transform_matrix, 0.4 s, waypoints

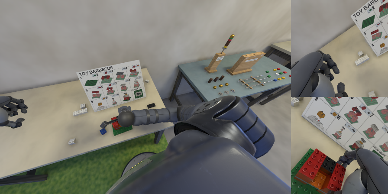R 410 -95 71, 1 1 -100, 96 -27 0, 58, tips 16 10 124, 24 83 125, 7 83 125, -10 43 56, -22 42 51. L 500 221 331, 0 0 -100, -97 22 0, 12, tips 18 -28 106, 17 -66 108, 6 -44 74, -10 -40 66, -22 -39 59. Base. Head -37 53. Camera 108 -44 662, 48 -36 -80, -60 -80 0
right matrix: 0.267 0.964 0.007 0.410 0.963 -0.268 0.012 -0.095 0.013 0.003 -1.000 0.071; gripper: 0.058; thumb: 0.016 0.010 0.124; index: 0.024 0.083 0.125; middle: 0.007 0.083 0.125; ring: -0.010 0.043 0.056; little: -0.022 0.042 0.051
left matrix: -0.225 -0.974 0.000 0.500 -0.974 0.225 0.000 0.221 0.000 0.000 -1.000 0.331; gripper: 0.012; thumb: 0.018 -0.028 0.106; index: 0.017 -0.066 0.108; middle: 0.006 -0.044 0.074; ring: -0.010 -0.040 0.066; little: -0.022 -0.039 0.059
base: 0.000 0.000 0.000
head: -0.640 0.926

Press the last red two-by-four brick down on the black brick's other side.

right matrix: 0.267 0.964 0.000 0.410 0.964 -0.267 0.008 -0.096 0.007 -0.002 -1.000 0.072; gripper: 0.070; thumb: 0.016 0.003 0.124; index: 0.024 0.090 0.126; middle: 0.007 0.090 0.125; ring: -0.010 0.043 0.057
left matrix: -0.225 -0.974 -0.001 0.501 -0.974 0.225 0.000 0.220 0.000 0.001 -1.000 0.331; thumb: 0.018 -0.029 0.105; little: -0.021 -0.039 0.059
head: -0.638 0.925
